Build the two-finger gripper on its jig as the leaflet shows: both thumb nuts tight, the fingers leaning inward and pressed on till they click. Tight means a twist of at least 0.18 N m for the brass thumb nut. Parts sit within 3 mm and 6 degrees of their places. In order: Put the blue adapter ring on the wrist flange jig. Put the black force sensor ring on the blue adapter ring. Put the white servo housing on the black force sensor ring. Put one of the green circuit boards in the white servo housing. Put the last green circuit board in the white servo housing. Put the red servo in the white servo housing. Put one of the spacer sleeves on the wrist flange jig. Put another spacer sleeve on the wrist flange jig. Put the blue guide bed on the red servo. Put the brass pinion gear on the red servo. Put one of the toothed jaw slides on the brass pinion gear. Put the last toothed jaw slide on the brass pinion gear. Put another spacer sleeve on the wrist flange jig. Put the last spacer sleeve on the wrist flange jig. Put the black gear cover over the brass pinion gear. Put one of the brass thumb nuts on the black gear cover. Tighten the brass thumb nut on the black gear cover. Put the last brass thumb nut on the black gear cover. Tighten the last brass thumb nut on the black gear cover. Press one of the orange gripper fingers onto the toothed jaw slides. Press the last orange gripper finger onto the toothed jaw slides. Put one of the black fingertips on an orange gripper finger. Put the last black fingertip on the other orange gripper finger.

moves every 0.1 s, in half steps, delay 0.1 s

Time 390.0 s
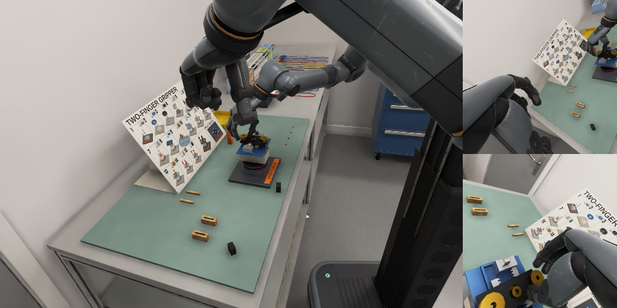C533 R499623465494600497403493477027t517525623i525568625m506568625r487540566e602591519 L493547349499600500565501424032t517487609i527421610m506456575r487460567e576546298

Rt500504501i499493500m500495500
Rt500499500i499493499m500495500
Ri500498499m500495500
Rm500495500
Rt501507499i500495499m500498499
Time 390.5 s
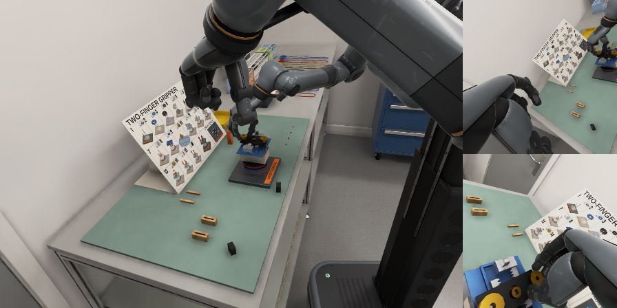C533 R498623465494600497403493477020t516525624i525563625m506561625r487540566e602591519 L493547349500600500565500424032t517487609i527421610m506456575r487460567e576546298

Rt502518496i499490498m500495497r500500498
Rt502522494i499488497m500493496r500500497
Ri499488496m500492496r500500497
R500500500500512500500i499487495m500491496r500500497
R500500500500534500500r500500497
